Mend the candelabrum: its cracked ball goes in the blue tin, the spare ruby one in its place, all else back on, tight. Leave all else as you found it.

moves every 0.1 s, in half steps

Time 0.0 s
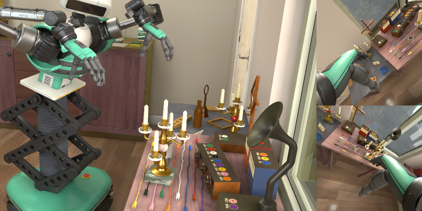C519 R441593575500600501595500468096t515488623i521606624m504606625r487607622l472604602e337548605 L500587653500600500405500532096t515512623i521394624m504394625r487393622l472396602e493555743

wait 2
Li501500500r500511501l500502501
Li502500500m501500500r500542494l502524507
Li502500500m502500500r502563467l506554496
Lr503551448l507561468
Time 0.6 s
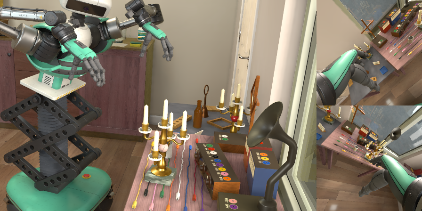C519 R441593575500600501595500468096t515488623i521606624m504606625r487607622l472604602e337548605 L500587653500600500405500532096t515512623i523394624m505394625r488438613l474423609e493555743

Lr502523457l504537454
Ll502511463
Ll500500484
Lr500499495l501500495
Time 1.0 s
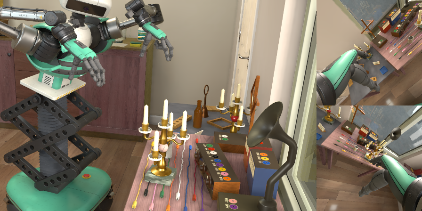C519 R441593575500600501595500468096t515488623i521606624m504606625r487607622l472604602e337548605 L500587653500600500405500532096t515512623i523394624m506394625r490461571l479461562e493555743

Lr500500498
Ri501500500r500489501l500498501 Lr500500498
Ri502500500m501500500r500458494l502476507 Lr500500498
Ri502500500m502500500r502437467l506446496 Lr500500498
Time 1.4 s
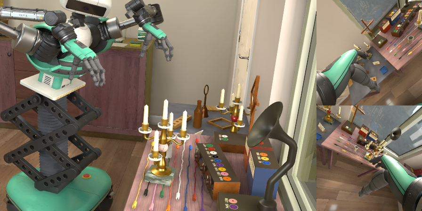C519 R441593575500600501595500468096t515488623i522605624m504606625r487590622l472598605e337548605 L500587653500600500405500532096t515512623i523394624m506394625r490460567l479461560e493555743

Rm502500500r503449447l507439468
Rr502477457l505462455
Rl501489465
Rl500500486
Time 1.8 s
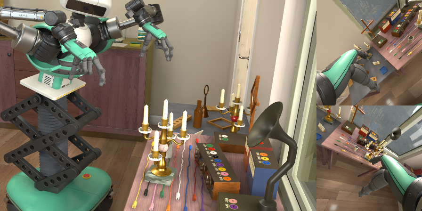C519 R441593575500600501595500468096t515488623i523606624m506606625r490539572l479538570e337548605 L500587653500600500405500532096t515512623i523394624m506394625r490460566l479461560e493555743

Rr500500498l501500497
R498494501r500500498l501500498 L498492501e501502496
R496480501499500498500r500500498e492500488 L496478501499500498500e502510493
R496462501r500500498l500500498e489492478 L496462501e499504492
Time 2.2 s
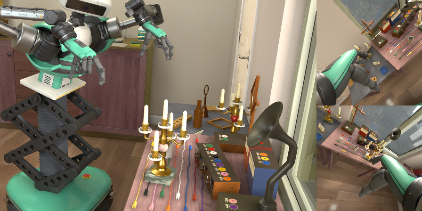C519 R441592575501600501595500468096t515488623i523606624m506606625r490539569l479538562e336548604 L500585653500600500405500532096t515512623i523394624m506394625r490460566l479461560e494556742

R496450501r500500498e490478476 L496450501e494494489
R496442501l500500499e495468477 L496442501e492488488
R500446500r500501499l500501499e496466480 L498446501e489482491
R502456499500500500500r500501499e497464484 L502456499e488480495
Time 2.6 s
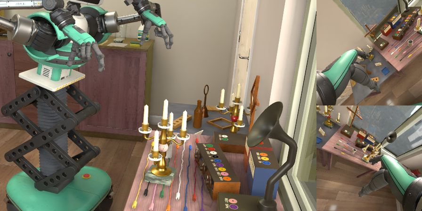C519 R440580575501600500595499468096t515488623i523606624m506606625r490539567l479539560e335543600 L499573653501600500405501532096t515512623i523394624m506394625r490460566l479461560e492553740

R502464499e498464486 L502462499e489480497
R500462500e496464487 L500462500e489478497
R500460500e498462486 L500462500e489478497
R500460500e498460488 L500462500e488478495
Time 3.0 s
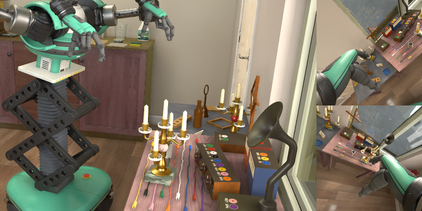C519 R441572575501600500595499468096t515488623i523606624m506606625r490540566l479539560e334535597 L499565653501600500405501532096t515512623i523394624m506394625r490460566l479461560e490548739

R500460500e498462488 L502462499e487482494
R502460499e500462487 L502460499e487486492
R502464499e500460487 L502466499e487490492
R502478499501500502500e501464489 L502480499501500502500e487500492
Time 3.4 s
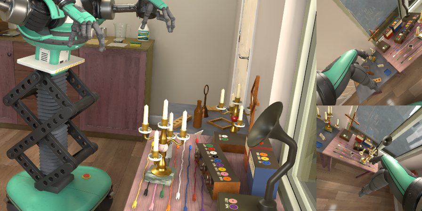C519 R441564575501600500595499468096t515488623i523606624m506606625r490540566l479539560e334527594 L499557653501600500405501532096t515512623i523394624m506394625r490460566l479461560e487545738

L502494499e493514492
R503502501 L503504501e498516494
hold
hold
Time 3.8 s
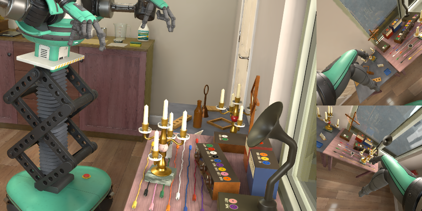C519 R441564575500600501595500468096t515488623i523606624m506606625r490540566l479539560e335525593 L499557653500600500405500532096t515512623i523394624m506394625r490460566l479461560e486547736

hold
L498496501
B502495501
B505488502
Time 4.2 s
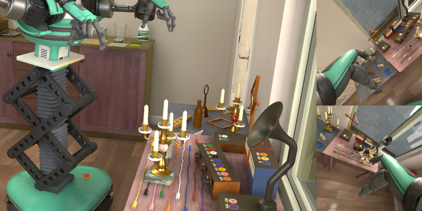C519 R441563575500600501595500468096t515488623i523606624m506606625r490540566l479539560e335525593 L500557653500600500405500532096t515512623i523394624m506394625r490460566l479461560e486547736

R501500496 B508478504
B511470505
B514462506
B517455507
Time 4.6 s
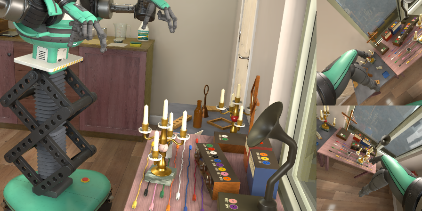C519 R443563563500600501595500469096t515488623i523606624m506606625r490540566l479539560e336525580 L501557642500600500405500531096t515512623i523394624m506394625r490460566l479461560e486547725

B520449509
B522444510
B524439511
B525435511
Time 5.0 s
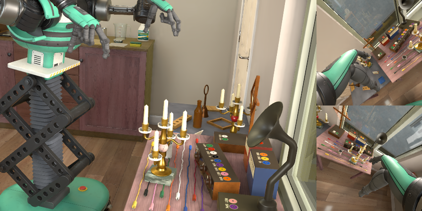C519 R448563540500600501596500472096t515488623i523606624m506606625r490540566l479539560e341525554 L503557621500600500404500528096t515512623i523394624m506394625r490460566l479461560e486547703

B526433512
B526432512
L500498500 B527431512
B527432512
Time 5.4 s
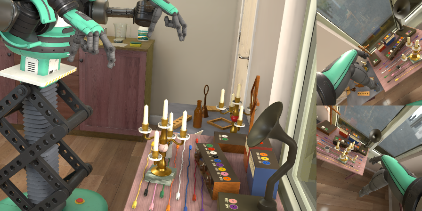C519 R455564512500600501597500475096t515488623i523606624m506606625r490540566l479539560e347525523 L507557595500600500403500525096t515512623i523394624m506394625r490460566l479461560e487547677

B526434512
B524437511
B522441510
B521446509
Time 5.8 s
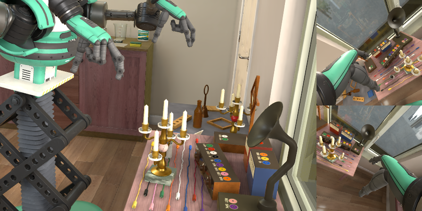C519 R463564486500600501598500478096t515488623i523606624m506606625r490540566l479539560e354525493 L512557570500600501402500522096t515512623i523394624m506394625r490460566l479461560e489547652

B518452508
B516459507
B513466506
B510474505
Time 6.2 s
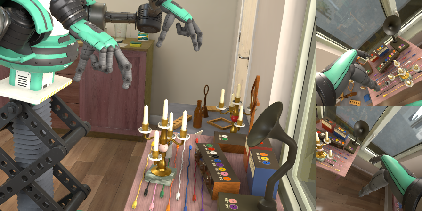C519 R468564468500600501598500480096t515488623i523606624m506606625r490540566l479539560e360525474 L516557553500600501402500520096t515512623i523394624m506394625r490460566l479461560e491547635

B506483503
B503492502
hold
hold
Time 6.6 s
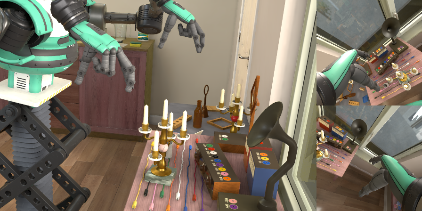C519 R469564464500600501598500481096t515488623i523606624m506606625r490540566l479539560e361525469 L517557550500600501402500519096t515512623i523394624m506394625r490460566l479461560e492547631

hold
hold
hold
R511504515500506500500t500504501i500493501m500496500 L492518501498504494500t500496501i501507501m500504500e501502523
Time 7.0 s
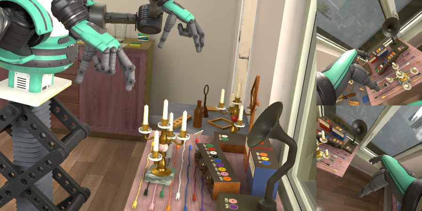C519 R469564465500600501598500481096t515488623i523606624m506606625r490540566l479539560e361525469 L517557550500600500402500519096t515512623i523394624m506394625r490460566l479461560e492547631

R524506536500514500500t500509501i500488501m500491500 L483538507494508489500t500495501i501508501m500505500e502508539
R541512560500522500500t500511501i501486501m500488500 L475562514490512482500i500507501m500505500e500530559
R548516571500526500500t500513500i501488500m500488500 L469574514487516479500t500493500i500505500m500505500e497548562
R541514562500522500500t500512500i500489500m500488500 L470566510489514480500t500494500i500505500m500505500
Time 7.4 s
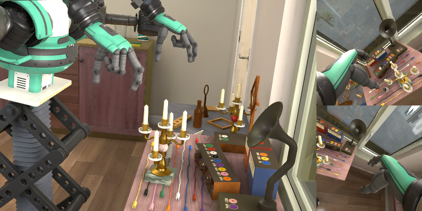C519 R475565473500600501595500470081t515498624i524592626m506596625r490540566l479539560e370525464 L513566551509599495404510525091t515507624i524403626m506399625r490460566l479461560e492552641

R529512545500518500500t500513500i500489500m500488500 L477550507491510486500t500494500i500504500m500505500
R521508533499514498500t500514500i500489500m500488500 L482536504494508489500t500494500i500505500m500505500
R519510532499512498500t500512500i500488500m500488500e566572470 L485536505495508491500t500493500i500505500m500505500
R521508531500512500500t500510500i500495500m500488500e590626467 L485536505495508491500t500494500i500504500m500505500
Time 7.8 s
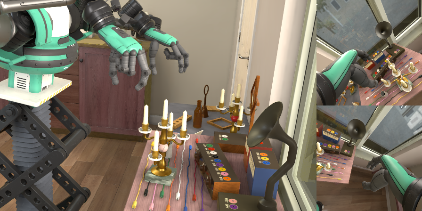C519 R482568483500600500590500457046t515516624i524576626m506579625r490540566l479539560e382534458 L509577552520597488408523532074t515498624i524410625m506406625r490460566l479461560e490558648

R524510534502516499500t500507500i500494500m500495500e620668482 L483542507494508489500t500494500i500505500m500505500
R525516538502518499500t500502500m500495500 L482548508494510487500t500494500i500505500m501505500e485540532
R528516548500518500500t500503500 L482552508491512486500t500495500i500505500m501505500e482544535
R528514554499520503500t501510498i499494499m500493498r500500499l500500499e602550522 L478554511491512484500t500495500i500505500m500505500
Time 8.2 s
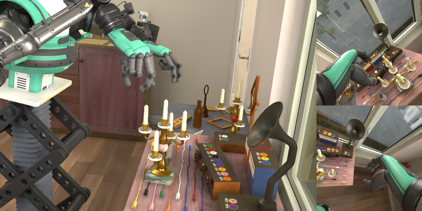C519 R487571491501600501585500447034t515522624i524570626m506571625r490540566l479539560e405561457 L505586554527594482413532537061t515491624i524416625m507412625r490460566l479461560e488566654

R535522569499524503500t500502500i500500499m500499500l501500500e608526528 L471572514489514478500t500495500i500505500m500505500
R543524581498528501500i500501500e609494532 L467586515486518475500i500505500m500505500
R545530588500530500500e603460532 L467596515486518475500t500496500i500505500m500505500
R543530587500530500500e590432530 L469594516486518475500t500496500i500505500m500505500
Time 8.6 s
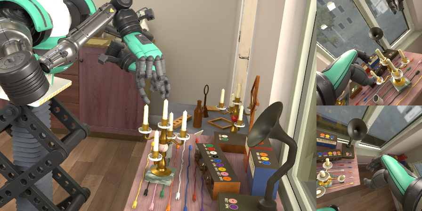C519 R495576507500600500573500432030t515525624i524570625m506569625r490540566l479539560e427561463 L500603556539587470424549543050t515486624i524422626m506419625r490460566l479461560e481575665

R538532586500532500500e588422539 L467594515485520473500t500496500i500505500m500505500
R537534589502532499500e589426553 L468596517485520473500t500496500i500505500m500505500
R535536588500532500500e586438565 L473596513485518473500t500497500i500505500m500505500
R533536584500530500500e581452575 L481592506486518475500t500497500i500505500m500505500
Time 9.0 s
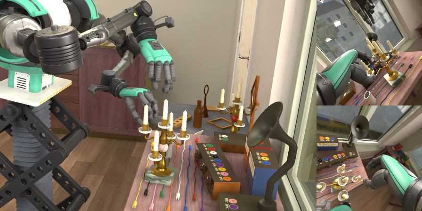C519 R503583525500600500556500417031t515524624i524570625m506570625r490540566l479539560e445546473 L493622559549575456441566546039t515481624i524428626m506425625r490460566l479461560e471584674

R527530569501524502500e563470566 L494582494489516480500t500497500i500505500m500505500
R518522549502518499500e541482548 L508568480491512484500t500496500i500505500m500505500
R510510524502510499500e518490524 L523552467494508489500t500496500i500506500m500505500
L531544460496506493500t500496500i500506500m500505500
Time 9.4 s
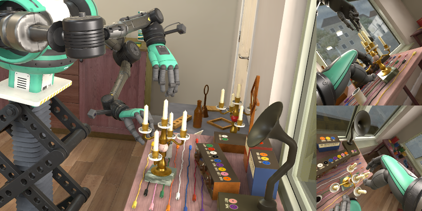C519 R508587536500600499544500410031t515524624i524570625m506570625r490540566l479539560e455542484 L494638555552566446453575547029t515477624i524435626m506431625r490460566l479461560e469590670

L534530462t500496500i500506500m500505500
R498500501 L529520467499500498500t500496500i500506500m500505500
L519508481t499496500i500506500m500505500
Lt499496500i500506500m500505500
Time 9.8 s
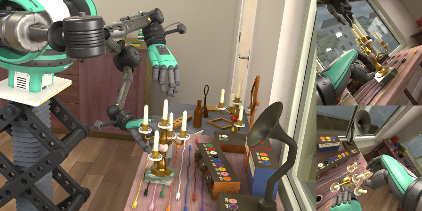C519 R507588536500600500544500410031t515524624i524570625m506570625r490540566l479539560e455542484 L500643549553565445455576547017t515473624i524442626m506437625r490460566l479461560e470593663

Lt500496500i500506500m500505500
Lt500495500i500506500m500505500
Lt500495500m500505500
Lt500495500m500505500
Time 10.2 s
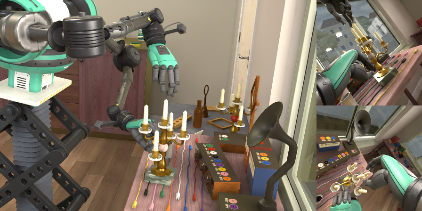C519 R507587536500600500544500410031t515524624i524570625m506570625r490540566l479539560e455542484 L500642549553565445455576547006t515467624i524449626m506444625r490460566l479461560e470593663

Lt500495500m500505500
R500508500 L503508497t500495500m500504500
R503520501e500496500 L506522492t500495500
R503536501e500492500 L509534489500502500500t500495500
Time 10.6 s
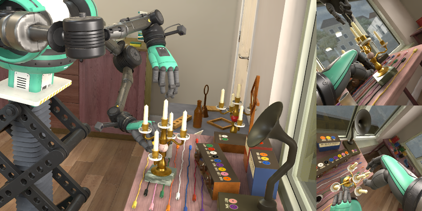C519 R508590536500600500544500410031t515524624i524570625m506570625r490540566l479539560e455542484 L501644548553565445455576547000t515461624i524450626m506449626r490460566l479461560e470594661

R501546502e501490502 L511536488m500501499
R499556503e504492507 L508530491t502481492i497509496m499510495r500499498l500499498
R500558500e506484511 L503522495t504467482i495517492m498516490r500500497l500500497
R500558500e504492507 L500518500t505464479i494518490m498518489r500500497l501500497
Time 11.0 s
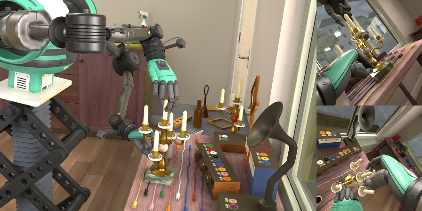C519 R508601536500600500544500410031t515524624i524570625m506570625r490540566l479539560e456540485 L502651546553565445456576547000t515456623i523451625m506451624r490460565l479461558e469596658

R500552500 L502512499t505469482i495517491m498515490r500500497l501499497
R498544501 Lt503478488i497512494m498510494r500500497l501499497
R498532501 L500504500t501487493i498507497m499506497r500500497
R498516501 Lt499495497i498502499m497501499r500500497l500500498
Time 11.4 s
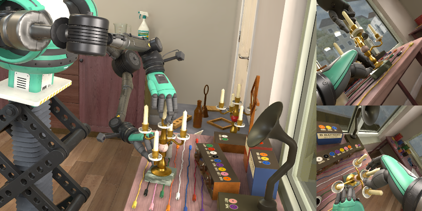C519 R508609536500600500544500410031t515524624i524570625m506570625r490540566l479539560e457542486 L503653546553565445456576547000t517454623i526452625m508452624r490460561l479460555e469597657

R500506500 Lt498503500i498498501m497497502r500499497l500500498
R500500500 Lm499498501l500500498
Lt500502500r500499499l500499499
Lm500499500r500499500l500499501
Lr500499501
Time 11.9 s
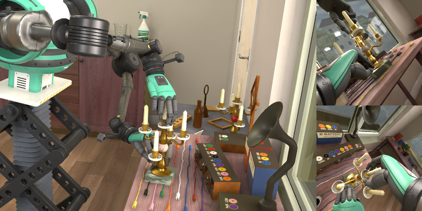C519 R508611536500600500544500410031t515524624i524570625m506570625r490540566l479539560e457542486 L503653546553565445456576547000t515458622i525449626m504450625r490459559l478459553e469597657

Rt500504500i500496500m500496500 Lt500499500m501500500l500500502
Rt500505500i500495500m500495500 L499502498i499501499r500500501
Rt500505500i500495500m500495500 L501504497
R500498500500498500500t500504500i500495500m500495500 Lt500498499i499502499m500501499r500500501
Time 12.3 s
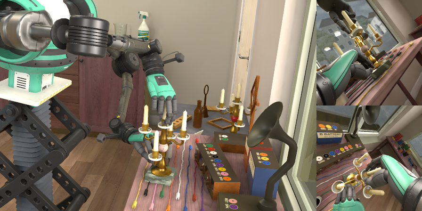C519 R508611536500600500544500410022t515529624i524565625m506565625r490540566l479539560e457542486 L503653546553565445456576547000t515457622i524449625m505450625r490459560l478459554e469597657

R499498498498494501500t500504500i500495500m500495500 Lt501489496i498507498m499506497
R499498498498492501500t500504500i500495500m500495500 Lt502482493i497511496m499510495r500499499l501500499
R500500500500488500500t499500500i500494500m500494500 Lt502488495i498508497m500507497r500499497l500499498
R498500501500474500500t500503499i500498499m500499499 Lt501498499i499502499m501501500
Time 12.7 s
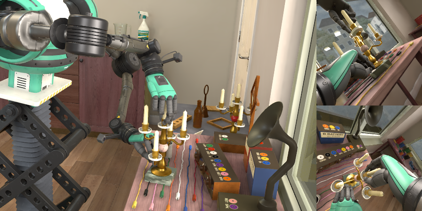C519 R508610536500600499550500414015t515530625i524560626m506560626r490540566l479539560e456542485 L503654546553565445456576547000t515454621i525451625m504453624r490458558l478459553e469597656

R498500501500456500500t500509498i499497499m500497498r500500499l500500499 Lt500504501i499500500m502498501r499499497l500499498
R498500501500438500500t501514496i499495498m500495497r500500497l500500497e467486462 Lr499500500l501500499
R500498500500426500500t501515495i498493497m500494497 Lt500501500r500501501l501501501
R499498498500420500500i499492497m500493497r500500497l501500497 Lt500495499i498505498m500503499r500501502
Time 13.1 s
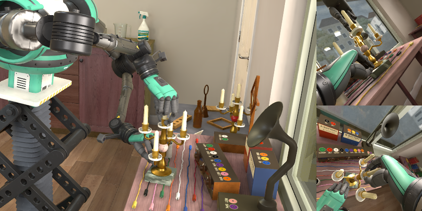C519 R507611536499600499583500445013t516533624i524560625m506560625r490540563l479539557e450540478 L503654546553565445456576547000t516456622i525449626m505451625r490458558l479459553e469597656

R499498498502424499500r500500497l501501498e444496451 Lt500493498i498506498m500504498r500500501
R499498498502436499500l501501498 Lt501492497i498506497r500499499l500500499
R500498500500452500500i498492498r500500497l500500498 Lt501491497i498507497m500504497r500499498
R500498500500474500500 Li497507497m500505497l500499498
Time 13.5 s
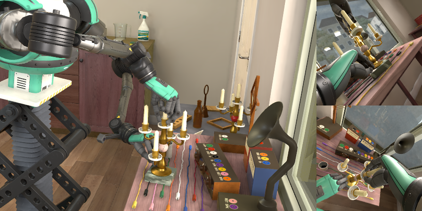C519 R507611535499600499599500483013t516532624i524560625m506560625r490540560l479540554e440540470 L503654546553565445456576547000t516454622i525450625m505452624r490458557l478459552e469597657

Rr500501497l500500498 Lt501493498i498506498m500504498r500499498
Lt499502500i499502499m500499500r500499498l500499498
Lt499503500i500502499r499500500l501500500
Rr500501498l500501498 Lm500499500r500501502l501501502
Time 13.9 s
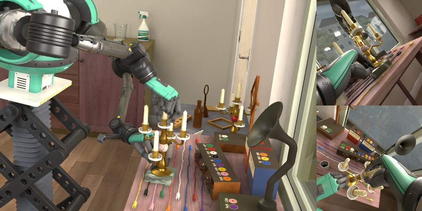C519 R507611536499600499599500485013t516532624i524560626m506560625r490541558l479540553e439540469 L503654546553565445456576547000t515455622i525449626m505451625r490457556l478458551e469597657

Lr500501503l501501503
Lr500501503l500501503
R498496501r499502499l500501499
Lt500502501
Lr500500501
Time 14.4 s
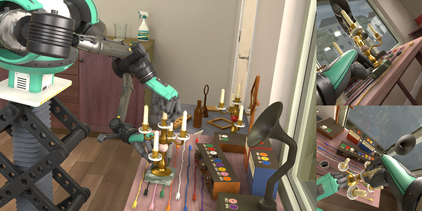C519 R507611536499600499599500484013t516533624i524560626m506560625r490543556l478542550e439540469 L503654546553565445456576547000t516456622i525449626m505451625r490458560l478460554e469597656

hold
hold
R500498500500490500500 L500502500
R499498503500476500500 L499504498
R498496501500460500500e474494483 L499504498t499501500
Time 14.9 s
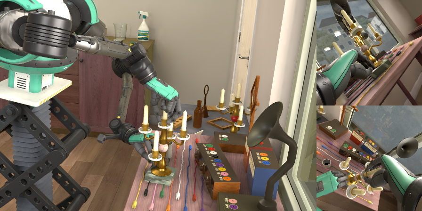C519 R507611536499600499600501495013t516533624i524560626m506560625r490543556l478542550e438540468 L503654546553564445456576547000t516455622i525449626m505450625r490458560l478459554e469597656

R498498501500446500500 Lt500496499i498505499m500503499
R500498500501434502500 Lt501494498i498507498m500505498r500500498l501500499
R498498501501424502500e472486486 L500502500t500499500m500503499
R498498501503418501500 Lr500500499
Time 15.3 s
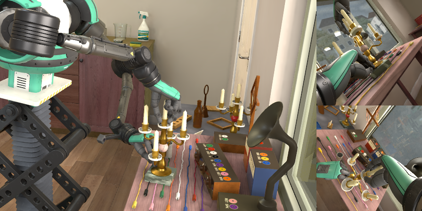C519 R507611536499600498591502542013t515533624i524560626m506560625r490543556l478542550e432538465 L503654546553564445456576547000t516455622i525450626m505452625r490458559l479460554e469597656

R500498500502420499500 Lr500500501l500500501
R500498500502424499500 Lt500498500m501503499
R500498500502422499500e508538499
R500498500500416500500
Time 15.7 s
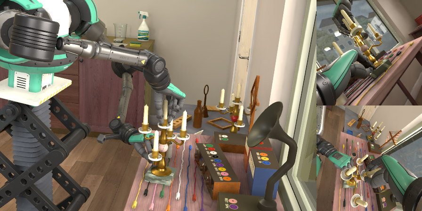C519 R508611535499600499561501580013t515533624i524560626m506560625r490543556l478542550e432541464 L503654546553564445456576547000t516455622i525450626m506451625r490458560l478460555e469597656

R499498498500410500500
R500498500500402500500
R500498500501398502500
R500498500501396502500
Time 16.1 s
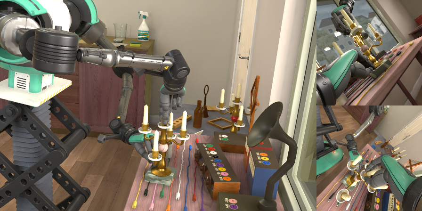C519 R508610536499600499489501599013t515533624i524560626m506560625r490543556l478542550e441548470 L503654546553564445456576547000t516454622i525450626m506451625r490458560l478460555e469598656

R500498500502394499500e571512563
R500498500500394500500
R500498500500400500500e564496574
R500498500498414501500
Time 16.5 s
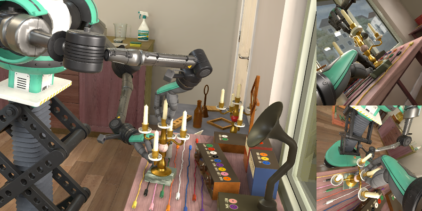C519 R508610536500600500431500573013t516532624i524560626m506560625r490543556l478542550e455550484 L503654546553564445456576547000t516454622i525450626m506451625r490458560l478460555e469598656

R500498500498434501500e536488552
R500498500498462501500
hold
hold
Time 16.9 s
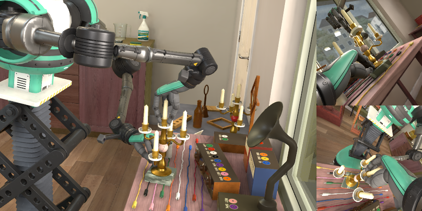C519 R508610536499600499412499548013t516532624i524560626m506559625r490543556l478542550e460549491 L503654546553564445456576547000t516454622i525450626m506451625r490458560l478460555e469598656

Rt500513496m500495498
R500498500499502498500t500506498i499496498m500497499
R500498500499504498500t500499500i500501500m500500499
R499498498500506500500m500501500
R499498498500510500500t500499500i500502500m500502500
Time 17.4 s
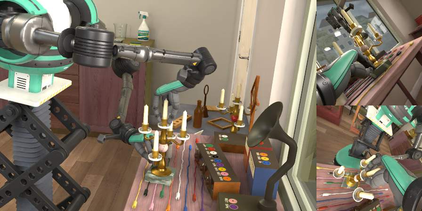C519 R508610536500600499413500550016t516530624i524561626m506561625r490543556l478542550e459549490 L503654546553564445456576547000t516454622i525450626m506451625r490458560l478460555e469598656

R500498500500532500500t500498500i500502500m500502500
R500500500500556500500t500497500i500503500m500503500
R499500498500584500500t500495500i500506500m500505500r500499502l500499501e453496438 L500502500502500499500
R499500496500602500500t500497500i500504500r500498506l501498505
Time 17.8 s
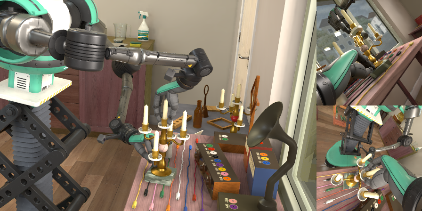C519 R508610536500600499437501578023t516527624i524565626m506564625r490543556l478542551e454549482 L503654546553564445456576547000t516454622i525450626m506451625r490458560l478460555e469598656

R497498499500612500500t499499500r500499505l500498504e425488423
R497500499499614498500r500499503l501498506
R498498501499612498500r500498504e424476440
R498500501501608497500l501500504
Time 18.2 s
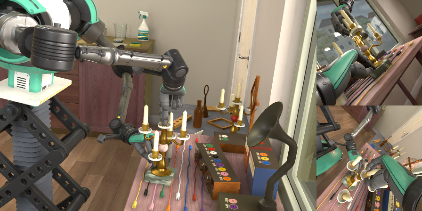C519 R508610535499600498502502600026t515526624i524567626m506567625r490541561l478539556e439546468 L503654546553565445456576547000t516455623i525450626m506452625r490458560l478460555e469597656

R499500503501596497500l501500502e451458472
R499498503502584499500r500500502
R499498503500576500500l500500501
R499500503500574500500r500501501e492456501
